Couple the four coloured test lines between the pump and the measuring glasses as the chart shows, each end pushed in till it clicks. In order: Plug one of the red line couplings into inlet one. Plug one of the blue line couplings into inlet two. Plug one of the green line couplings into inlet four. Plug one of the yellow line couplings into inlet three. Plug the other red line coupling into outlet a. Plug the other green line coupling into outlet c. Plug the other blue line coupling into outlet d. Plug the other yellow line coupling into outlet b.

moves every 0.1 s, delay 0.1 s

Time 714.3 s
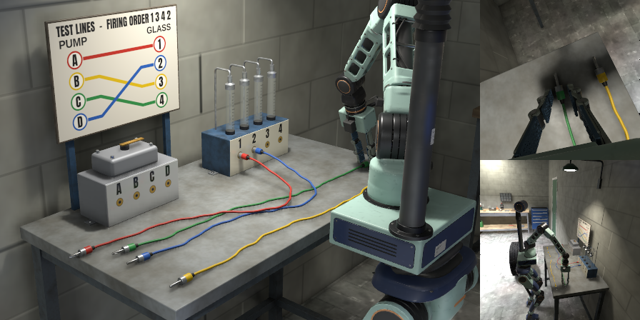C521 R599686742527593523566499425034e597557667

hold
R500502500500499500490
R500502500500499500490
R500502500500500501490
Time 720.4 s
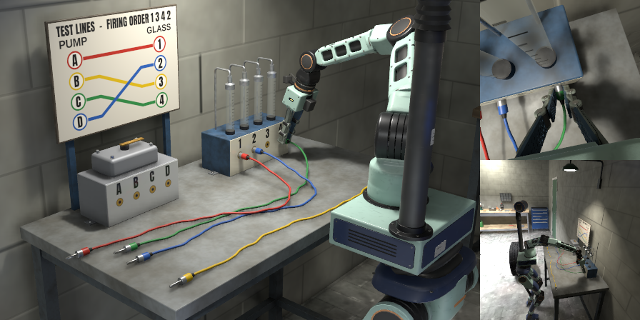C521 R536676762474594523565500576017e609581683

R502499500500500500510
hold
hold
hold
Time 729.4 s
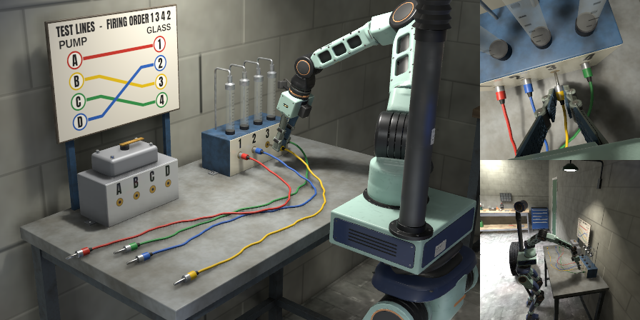C521 R531675745474594523566500576017e609570676

R489498510e493510508
R488497511
R487497512
R487496511
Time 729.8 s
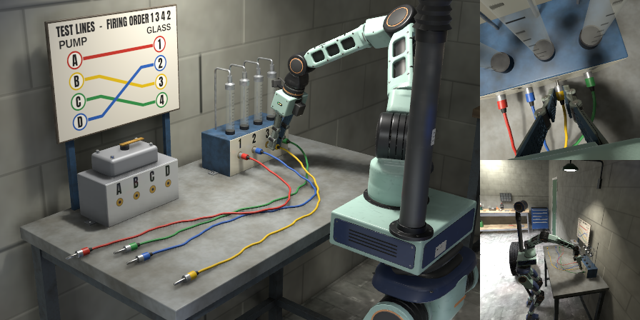C521 R528675748475595522565500576017e605574680

R487496512
R487497512
R496498504
R501499499
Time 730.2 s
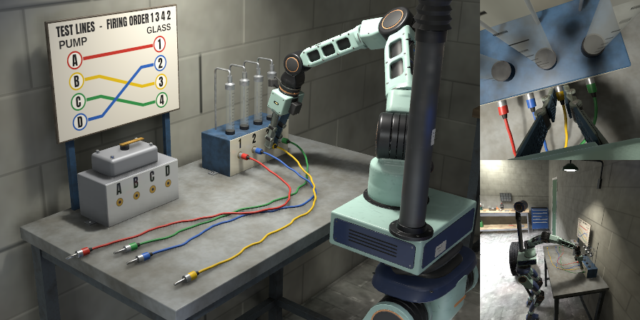C521 R525675750476595521566500576017e603575681

R501499498
hold
R501499499500499500500
hold
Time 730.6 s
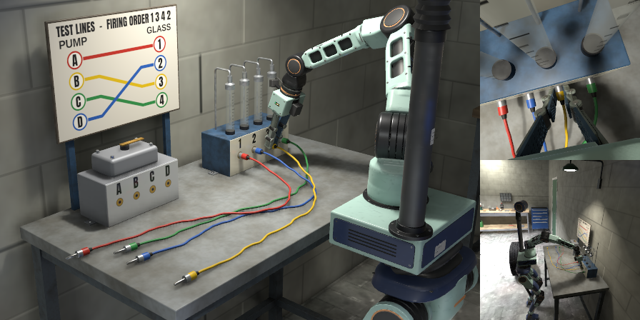C521 R525676750475594523566499576017e604574680

hold
R501499499500500500510
hold
hold
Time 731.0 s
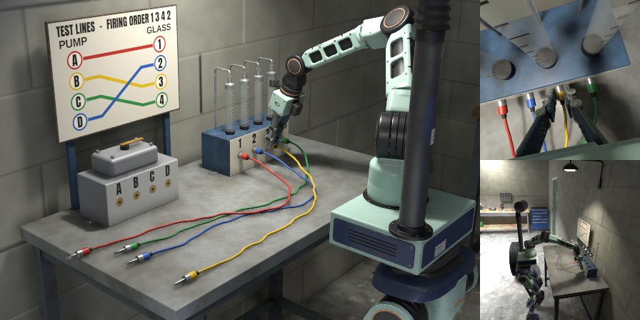C521 R526675750475594523565499576022e604574680

hold
R500499499500500500507
R503491494
R505482487500499500500
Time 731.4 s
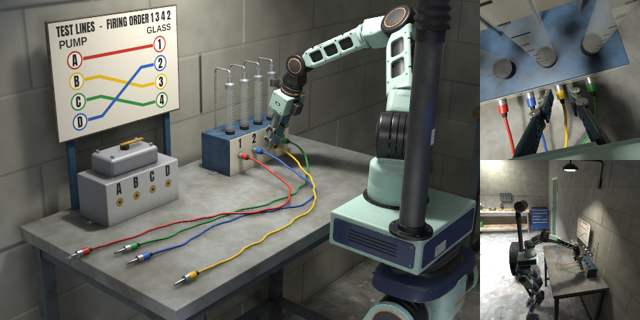C521 R526675749474594523565499576034e604574680

R501476475500498500500
R492476463499495500500e506477481
R478484457499491500500e500483487
R469494457500489500500e494490493
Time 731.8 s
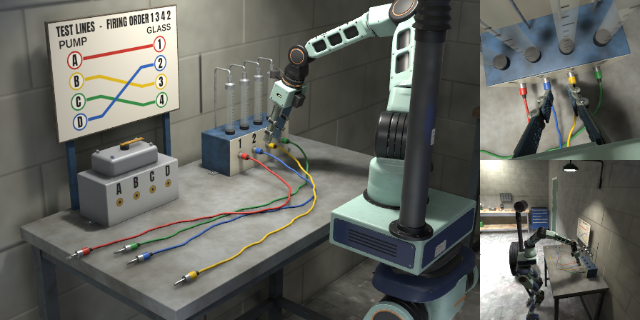C521 R525666739473594522562500578034e607565673

R465500458500487500500
R464500458499486500500
R464501457499486501500
R464501457499486501500e487501503
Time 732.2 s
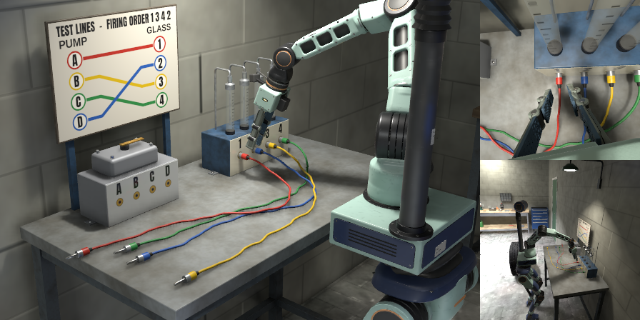C521 R509664719469594516545500589034e603562671

R464500458500486501500e486503505
R464501458500486501500
R465501458499486501500
R465501458499486501500
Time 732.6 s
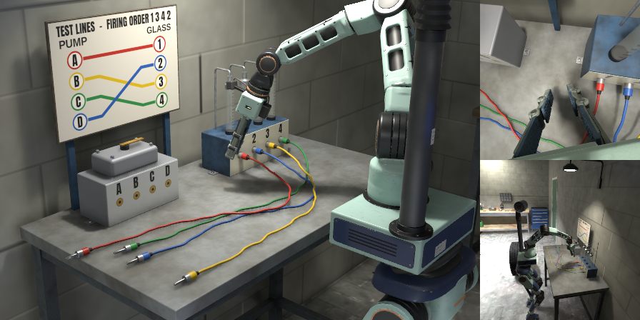C521 R494665700466593509525500597034e596561672

R465500459500486500500
R464500457500485501500e475508506
R464500458500486501500e476510507
R466501459499487501500
